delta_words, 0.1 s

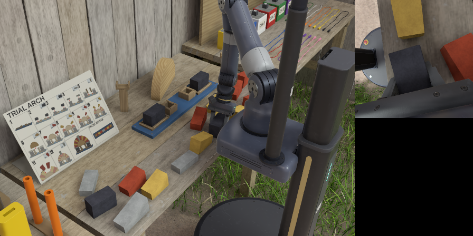R 187 1169 1533, -16 94 -30, -89 0 46, 50. Base. Camera 1197, 0 59 81, 100 -1 0

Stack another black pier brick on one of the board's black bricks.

R up 9 close 9 B500500500
